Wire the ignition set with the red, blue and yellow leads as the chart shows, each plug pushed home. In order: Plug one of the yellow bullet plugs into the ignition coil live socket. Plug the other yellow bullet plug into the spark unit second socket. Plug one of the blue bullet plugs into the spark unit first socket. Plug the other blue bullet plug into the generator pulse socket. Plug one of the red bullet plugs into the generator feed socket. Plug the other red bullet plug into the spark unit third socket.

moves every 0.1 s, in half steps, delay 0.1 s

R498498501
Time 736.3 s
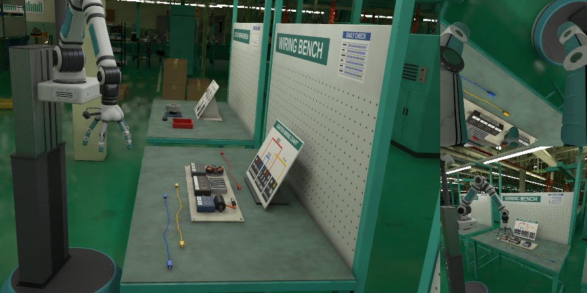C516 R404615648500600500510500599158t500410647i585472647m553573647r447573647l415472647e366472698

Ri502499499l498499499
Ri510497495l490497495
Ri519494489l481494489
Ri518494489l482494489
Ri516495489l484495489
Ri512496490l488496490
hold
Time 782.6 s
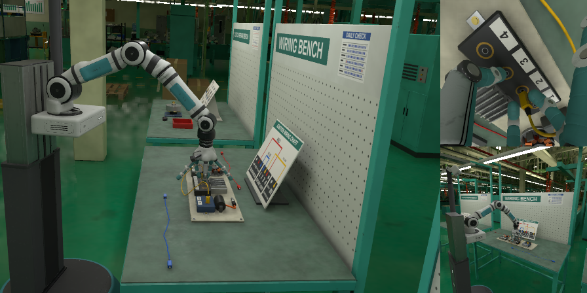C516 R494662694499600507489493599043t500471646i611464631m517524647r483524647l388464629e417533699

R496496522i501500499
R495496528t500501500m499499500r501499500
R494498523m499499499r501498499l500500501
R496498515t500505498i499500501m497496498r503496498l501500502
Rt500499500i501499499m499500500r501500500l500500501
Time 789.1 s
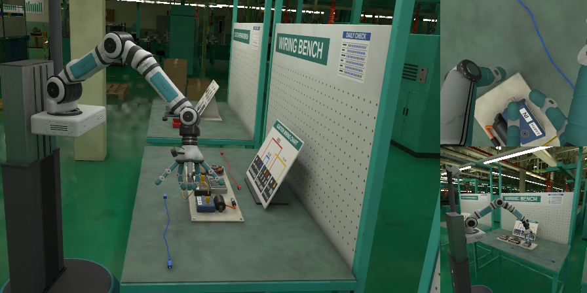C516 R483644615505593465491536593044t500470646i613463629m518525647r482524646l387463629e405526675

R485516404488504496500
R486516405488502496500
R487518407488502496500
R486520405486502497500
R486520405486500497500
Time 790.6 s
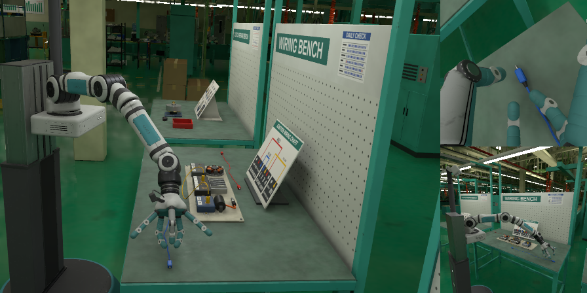C516 R475662546512575435487566574044t500470646i613463629m518525647r482524646l387463629e404563648

hold
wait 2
R498498501
R498502494
R499508477500502500500
R501518466500504500500
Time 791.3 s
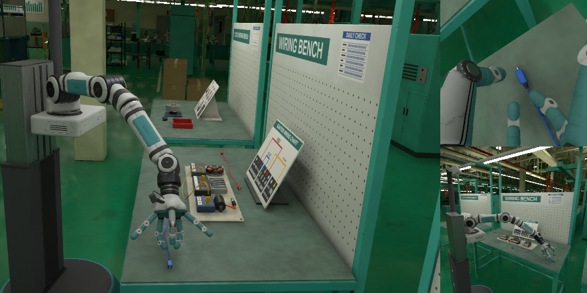C516 R475663546513574434486567573044t500470646i613463629m518525647r482524646l387463629e404564647

R501526463500504500500
R500528471498504501500
R499526484
R498522494499502498500
R497514499
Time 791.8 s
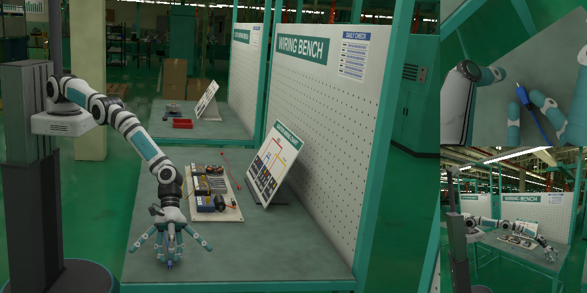C516 R476670537510575434487567574044t500470646i613463629m518525647r482524646l387463629e402585646

R497508502t500502500m498498500r501498500
R496508505t500504498i499501501m498499499r502498499l501501501
R497508507t500509497i496502504m495496498r504495498l504502504
R497506507t500515494i494502505m492492496r508492496l506502505
R497506507t500512495i494502505l506502505
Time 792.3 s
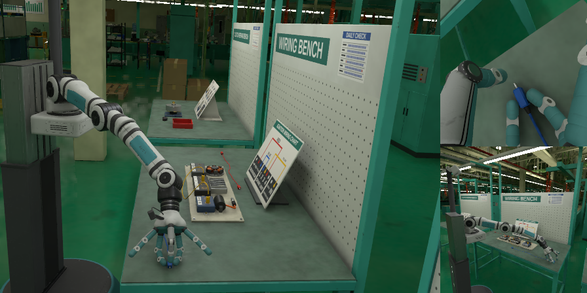C516 R476672537510574434489567574035t500474645i612464630m516519644r484519644l388464630e402590646

R496504505t500511495i494502505m493493496r507493496l506502505
R496504505i494502505m494495496r506495496l506502505
R496506505t500506497i494502505m493494496r507495496l506502505
R497506507i494502504m493496497r508496497l506502504
R497506507t500503499i494502504l506502504
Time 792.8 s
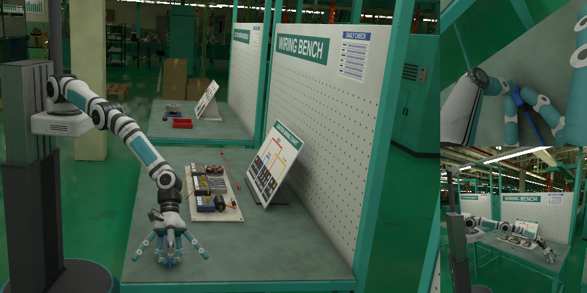C516 R476674538510575434489567574012t500490638i603467638m512510641r488510641l397467638e402589646

Rm492499498
R496500505t500502500i495501503m492499498r508499498l505501503
R496492505t500502500i496501502m491499498r508498498
R498480504t500503499m491497497r509497497l504501502
R499464503t500504499i498501501m490496496r510496496
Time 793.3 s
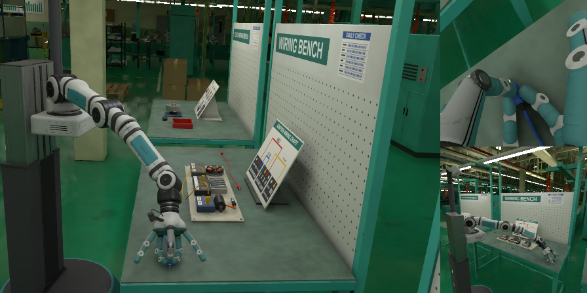C516 R475674539510575434489567574008t500493638i595469642m512507641r488507641l404469642e403586646

R498448501i497501501m490495496r511495496l502501501
R497446502t500502500l502501501
R497454502i497501501m489495495r511495495l503501501
R498468504i497501501r511496494
Rl502501501
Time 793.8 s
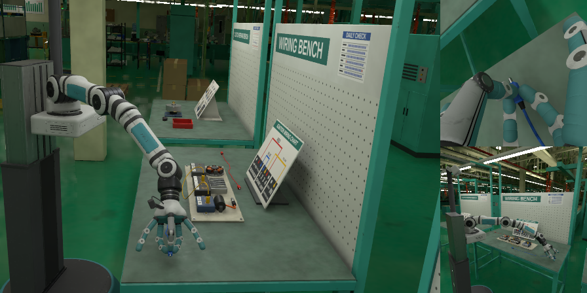C516 R475663539510574434489567573005t500495638i591470644m512506643r488506643l408470644e403574646

Rm488496494l502500501
R498496501
Rr512497494l501500500
hold
hold
R499488506503502498500t500504497m486494491r514494491
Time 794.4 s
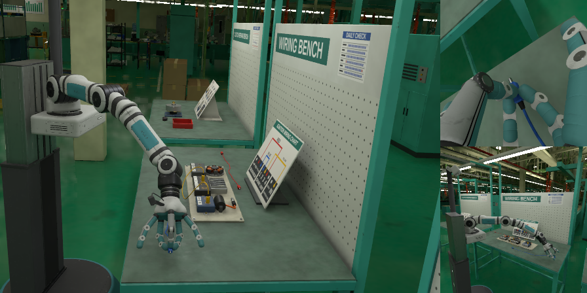C516 R475662539510574434489567574005t500495638i589471645m512506643r488506642l411471645e403572646

R500476510509506492500t500505497m485493491
R499460527515510487500r515493491
R502452552523512484500r515494491
R506448576526512485500m485493491
R506456590528510488500
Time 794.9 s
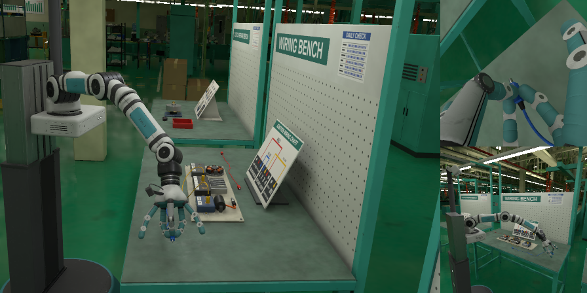C516 R476653547514582444501557582004t500496638i589471645m512506642r489506642l411471645e402561647

R507462599528506491500
R508468601527504494500t500503498m484493491r516494491
R508474604525504495500
R508478604523502494500
R508480604521502495500m484494490
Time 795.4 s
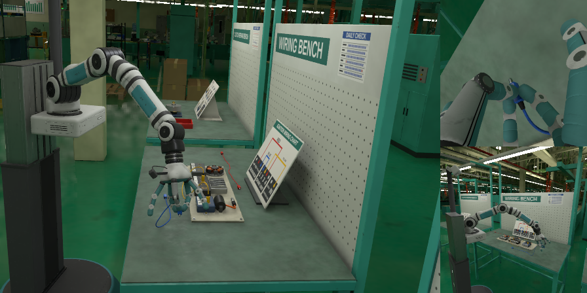C516 R479645574518591463510536593004t500496638i589471645m512506642r489506642l411471645e401539655

R508480604519500496500
R509484605519500496500m483494490
R507486606521500498500r517494490
R507488606521498498500
R509488605519498496500
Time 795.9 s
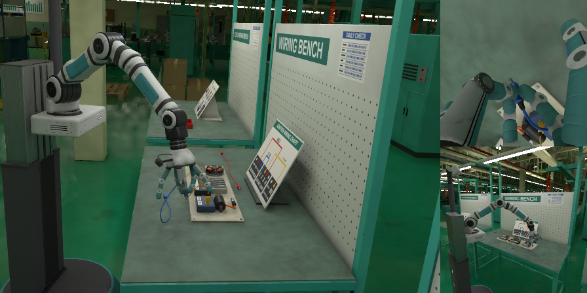C516 R481641603521596479512518598004t500496638i589471645m512506642r489506642l411471645e399526665

R508490604518498498500
R509492605518498498500
R509494605518498498500m482494490
R508494604518498498500t500502498
R507496602518498498500r518494490
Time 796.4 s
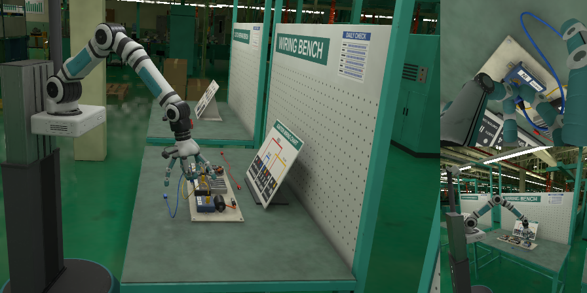C516 R484639632524597495510502599004t500496638i589471645m512506642r489506642l411471645e398518674

R507498602519498499500
R509498603519496499500t500502499r518495490
R509500603518496498500m482494489
R507502602518498498500
R507504602517500500500m481494489
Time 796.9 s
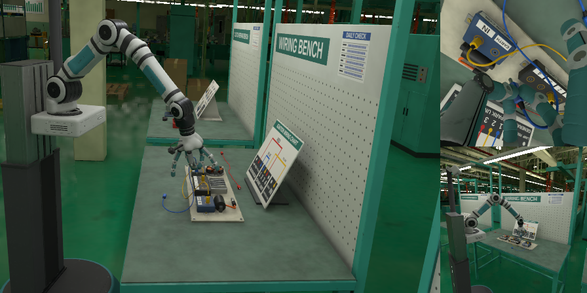C516 R487639661525596511508486599004t500496638i589471645m512506642r489506642l411471645e398514683

R508506601519500499500
R508508601519500499500
R507512599522502500500r519495489
R507518599523504501500
R507524595524506500500
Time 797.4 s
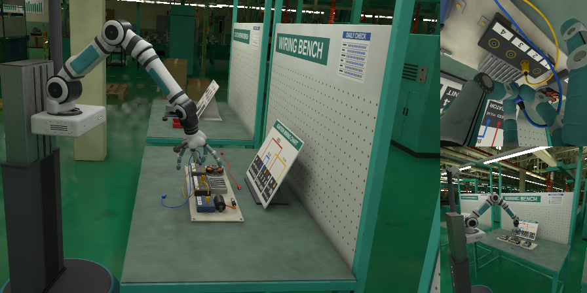C516 R490642690525593528510469595004t500496638i589471645m512506642r489506642l411471645e401514691

R506532590527512501500
R504536570527514504500
R502532542522516504500t500501500m480494489
R501526519516514501500
R497518507510510500500m480494488r520495489
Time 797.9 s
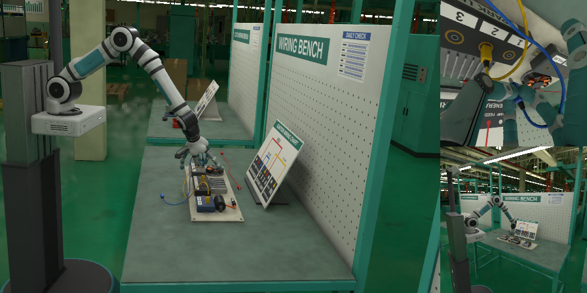C516 R492651709527586544522450584004t500496638i589471645m512506642r489506642l411471645e408520695

R497510499506506501500t500507495m487492492r513492492
R497504499
hold
Rt500507496
Rm486492491
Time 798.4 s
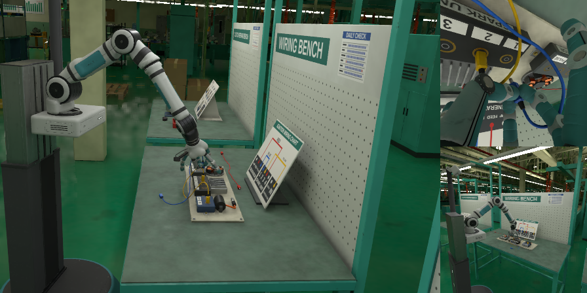C516 R491653710528584546525448581003t500498637i589471645m512505643r488505643l411471645e409522694

hold
Rt500506496r514491491
R496510498503502501500m486491491
R495522496501504502500
R498528497501504502500m485491491
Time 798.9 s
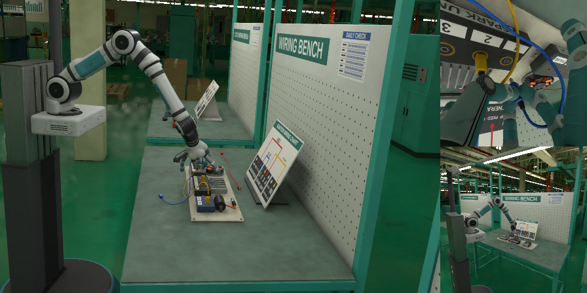C516 R491655710528584546526447581003t500498638i589471645m512505643r488506643l411471645e410523694

R497528499501504502500t500507495
R496522498
R499514498
R499512498m485490490r515490490
R497510499
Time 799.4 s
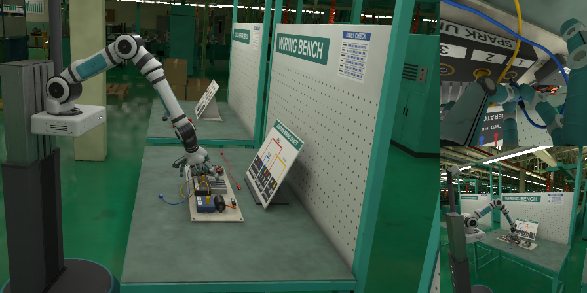C516 R491661709528584546529447580002t500499637i589471645m512506644r488506644l411471645e412527693

R499506498
R499506498
R499508496
R499508496
R499510496
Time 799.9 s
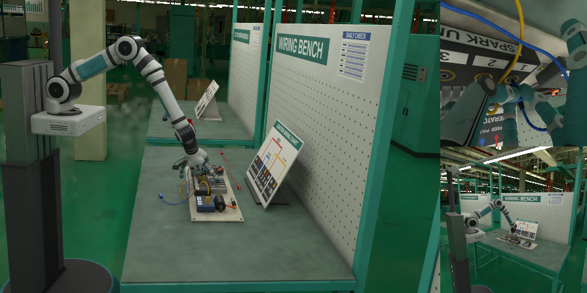C516 R491662709529584546528447580002t500500637i589471645m512505644r488506644l411471645e413528693

R499510496t500505497
hold
hold
hold
R499502498495500503500t500502499i503499499m489490491r511491491l498499499
R499496498490500507500t500489505i512496494m496500497r504500497l490497495
